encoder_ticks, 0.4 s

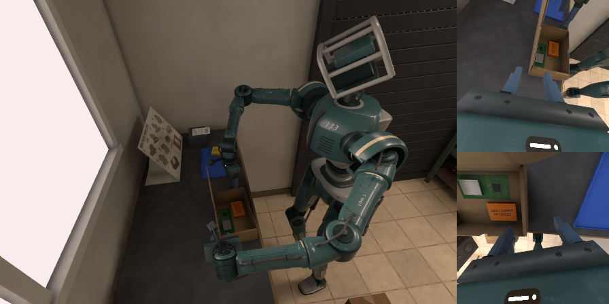R joints 94 26 -109 93 93 -72 53, 475 -95 129, 0 1 -100, 21 -98 -1, 83. L joints 79 41 -83 50 134 -81 -89, 586 230 200, -2 -76 -65, -100 3 0, 44. Torso joints 496. Base. Camera 610 671 944, -13 -76 -64, -97 22 -6
3119,2347,807,3102,3109,1229,2654,83,2946,2512,1103,2620,3569,1130,1030,44,496,0,0,2048

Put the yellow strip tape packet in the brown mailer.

3139,2530,777,3151,3098,1234,2319,78,2947,2513,1103,2621,3569,1129,1032,44,495,0,0,2048
